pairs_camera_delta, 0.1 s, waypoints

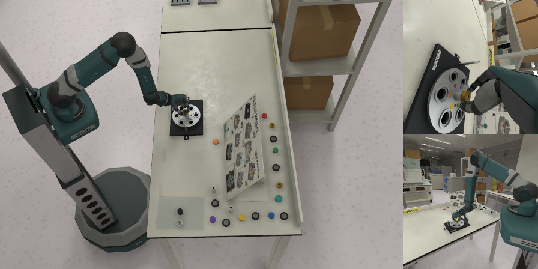R -82 -119 1958, 47 68 56, 58 -72 39, 14, tips 15 25 124, 15 65 126, 7 44 74. Base. Camera 2565, -6 -52 -85

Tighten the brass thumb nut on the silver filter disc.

rotation rx=+2.0 ry=-0.8 rz=+3.4 grip=-14 thumb thumb_x=+3 thumb_y=+37 thumb_z=-15 index index_x=+6 index_y=-33 index_z=-17 middle middle_x=+0 middle_y=+0 middle_z=-4 | base forward=+0 left=+0 turn_left=+0.0
